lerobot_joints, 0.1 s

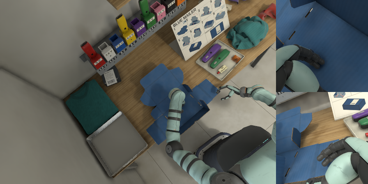R joints -6 27 -12 119 63 -44 58, 400 -138 51, 15 88 -45, 98 -20 -8, 37, tips 13 15 105, 18 64 106, 3 64 106. L joints 55 24 -41 77 92 -118 -4, 504 126 35, 0 54 -84, 0 84 54, 65, tips 13 0 104, 18 -77 105, 4 -78 105. Torso joints 260. Base. Camera 245 323 1268, 38 -5 -92, -56 -81 -19
{"right_j1.pos": -6.2, "right_j2.pos": 26.8, "right_j3.pos": -12.0, "right_j4.pos": 119.3, "right_j5.pos": 63.1, "right_j6.pos": -44.4, "right_j7.pos": 58.1, "right_grip.pos": 45, "right_thumb_x.pos": 12.8, "right_thumb_y.pos": 14.8, "right_thumb_z.pos": 104.9, "right_index_x.pos": 18.0, "right_index_y.pos": 64.1, "right_index_z.pos": 105.5, "right_middle_x.pos": 3.2, "right_middle_y.pos": 63.8, "right_middle_z.pos": 105.6, "left_j1.pos": 54.9, "left_j2.pos": 24.1, "left_j3.pos": -41.3, "left_j4.pos": 76.5, "left_j5.pos": 91.7, "left_j6.pos": -117.7, "left_j7.pos": -4.2, "left_grip.pos": 81, "left_thumb_x.pos": 12.9, "left_thumb_y.pos": -0.3, "left_thumb_z.pos": 104.2, "left_index_x.pos": 18.0, "left_index_y.pos": -77.3, "left_index_z.pos": 105.4, "left_middle_x.pos": 3.8, "left_middle_y.pos": -78.3, "left_middle_z.pos": 105.4, "t1.pos": 259.8, "forward.pos": 0.0, "left.pos": 0.0, "turn_left.pos": 0.0}

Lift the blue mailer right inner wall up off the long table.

{"right_j1.pos": -12.4, "right_j2.pos": 26.8, "right_j3.pos": -10.3, "right_j4.pos": 117.4, "right_j5.pos": 67.5, "right_j6.pos": -35.7, "right_j7.pos": 51.4, "right_grip.pos": 49, "right_thumb_x.pos": 12.8, "right_thumb_y.pos": 13.2, "right_thumb_z.pos": 104.9, "right_index_x.pos": 17.9, "right_index_y.pos": 64.8, "right_index_z.pos": 105.5, "right_middle_x.pos": 3.2, "right_middle_y.pos": 65.4, "right_middle_z.pos": 105.5, "left_j1.pos": 54.6, "left_j2.pos": 23.5, "left_j3.pos": -42.2, "left_j4.pos": 75.3, "left_j5.pos": 90.1, "left_j6.pos": -117.2, "left_j7.pos": -4.6, "left_grip.pos": 97, "left_thumb_x.pos": 12.9, "left_thumb_y.pos": -0.7, "left_thumb_z.pos": 104.2, "left_index_x.pos": 19.7, "left_index_y.pos": -103.1, "left_index_z.pos": 97.1, "left_middle_x.pos": 3.5, "left_middle_y.pos": -80.3, "left_middle_z.pos": 106.1, "t1.pos": 258.9, "forward.pos": -0.1, "left.pos": 0.0, "turn_left.pos": 0.0}
